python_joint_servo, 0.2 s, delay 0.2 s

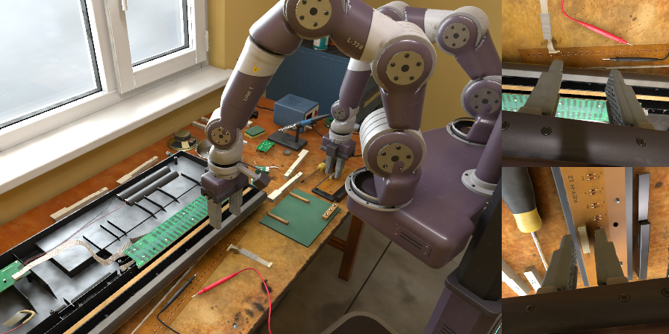R joints -15 39 43 89 1 9 -88, 390 -101 801, 0 0 -100, -98 -20 0, 24. L joints 43 7 44 104 0 24 -33, 285 400 948, 0 0 -100, -17 98 0, 50. Torso joints 754. Base. Camera -272 793 1553, 63 -52 -57, -62 -79 4
right.servo_j([-0.258, 0.689, 0.745, 1.545, 0.020, 0.163, -1.531])
right.gripper.move(0.024)
left.servo_j([0.754, 0.130, 0.773, 1.823, -0.003, 0.417, -0.575])
left.gripper.move(0.050)
torso.move(0.754)
base.move(0.000, 0.000, 0.000)

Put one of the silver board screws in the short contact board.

right.servo_j([-0.427, 0.573, 0.772, 1.667, 0.009, 0.128, -1.375])
right.gripper.move(0.019)
